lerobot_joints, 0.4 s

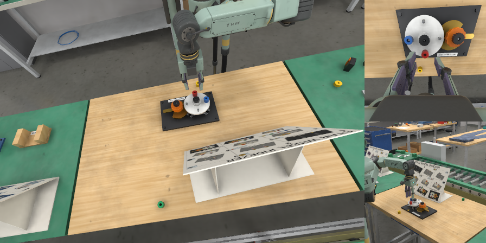R joints -51 108 68 131 62 95 98, 530 -110 125, 0 0 -100, -4 -100 0, 44. Torso joints 606. Base. Camera 1009 -138 674, -50 -6 -86, 13 98 -14
{"j1.pos": -50.8, "j2.pos": 107.7, "j3.pos": 67.7, "j4.pos": 130.7, "j5.pos": 62.0, "j6.pos": 94.6, "j7.pos": 98.1, "grip.pos": 36, "t1.pos": 606.3, "forward.pos": 0.0, "left.pos": 0.0, "turn_left.pos": 0.0}

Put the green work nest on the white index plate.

{"j1.pos": -50.7, "j2.pos": 107.7, "j3.pos": 67.8, "j4.pos": 130.7, "j5.pos": 62.0, "j6.pos": 94.6, "j7.pos": 98.0, "grip.pos": 36, "t1.pos": 606.3, "forward.pos": 0.0, "left.pos": -4.0, "turn_left.pos": 0.2}
